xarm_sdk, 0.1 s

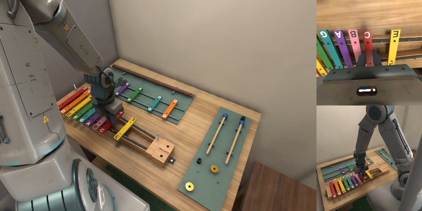R 344 174 870, -1 0 -100, 0 -100 0, 20. Camera 67 -213 1436, 58 36 -73, 53 -85 1
arm.set_servo_cartesian([343.8, 174.0, 869.7, 179.8, 0.7, -0.1])
arm.set_gripper_position(155)

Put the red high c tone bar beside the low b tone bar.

arm.set_servo_cartesian([343.8, 174.2, 869.9, 179.8, 0.8, -0.1])
arm.set_gripper_position(271)
